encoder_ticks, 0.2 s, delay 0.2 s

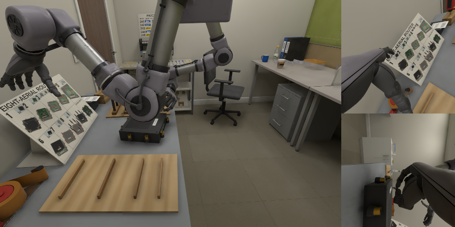R joints -29 12 105 88 -87 -159, 187 -94 945, 45 72 -52, -69 65 30, 0, tips 15 37 108, 22 54 109, 5 44 66, -12 41 60, -27 38 53. L joints 9 11 127 19 -98 -4, 470 279 1171, 0 0 -100, -96 26 0, 96, tips 15 37 107, 29 -132 104, 5 -133 105, -19 -133 101, -45 -125 82. Torso joints 678. Base. Camera -40 703 1366, 20 -86 -47, -98 -21 -3
1716,2186,3242,3047,1063,237,0,15,37,108,22,54,109,5,44,66,-12,41,60,-27,38,53,2149,2179,3490,2268,935,2001,96,15,37,107,29,-132,104,5,-133,105,-19,-133,101,-45,-125,82,678,0,0,2048

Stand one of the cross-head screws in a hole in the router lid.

1724,2184,3229,3046,1055,223,0,16,40,107,22,52,108,5,44,66,-11,41,60,-27,39,53,2149,2179,3490,2268,935,2001,96,15,38,107,30,-132,104,5,-134,105,-19,-133,101,-45,-125,82,678,0,0,2048
